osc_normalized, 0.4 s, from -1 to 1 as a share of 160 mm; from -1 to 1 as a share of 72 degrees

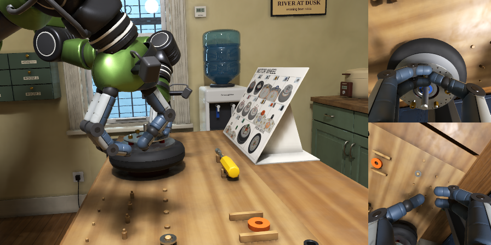R 445 -383 169, 0 0 -100, -85 -52 0, 16, tips 0 -17 130, 12 16 131, -12 16 131. L 483 -28 105, 1 1 -100, -32 -95 -1, 0, tips 0 7 127, 12 -5 129, -12 -4 128. Base. Camera 487 -800 284, 7 98 -18, 100 -8 -4

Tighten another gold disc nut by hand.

[0.000, 0.000, 0.000, 0.000, 0.000, 0.000, 0.74, 0.000, 0.000, 0.000, 0.000, 0.000, 0.000, 0.000, 0.000, 0.000, -0.009, 0.007, -0.002, -0.002, 0.006, -0.487, 1.00, 0.000, 0.000, 0.000, 0.000, 0.000, 0.000, 0.000, 0.000, 0.000, 0.000, 0.000, 0.000]
